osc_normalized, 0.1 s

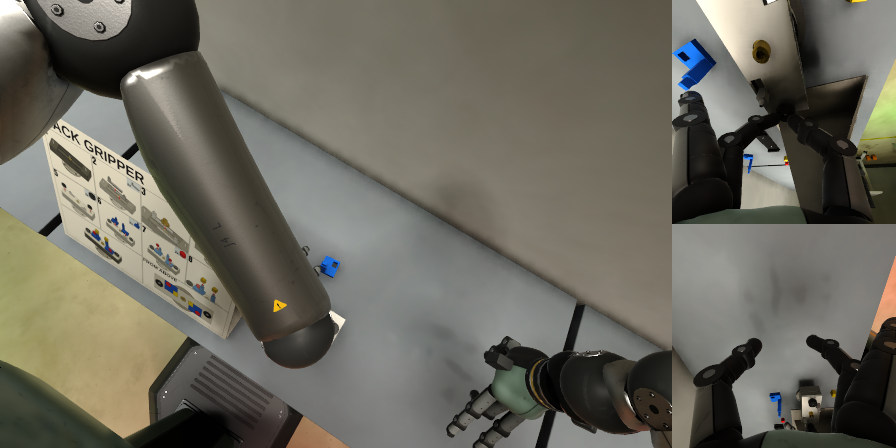R 405 -415 1006, -1 0 -100, -100 1 1, 52, tips 0 -35 145, 23 103 129, 0 34 147, -23 103 129. L 345 -19 946, 14 31 -94, -93 37 -1, 8, tips 0 13 143, 23 -92 138, 0 -12 145, -23 -93 137. Base. Camera 274 -121 1582, 37 10 -93, 51 -85 11

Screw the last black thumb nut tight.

[0.000, 0.000, 0.000, 0.000, 0.000, 0.000, 0.18, 0.000, 0.000, 0.000, 0.000, 0.000, 0.000, 0.000, 0.000, 0.000, 0.000, 0.000, 0.000, 0.001, 0.001, 0.006, 0.005, -0.002, -0.004, 1.00, 0.000, 0.000, 0.000, 0.000, -0.007, -0.007, 0.000, -0.008, 0.003, 0.000, -0.010, -0.006, 0.000, 0.000, 0.000]
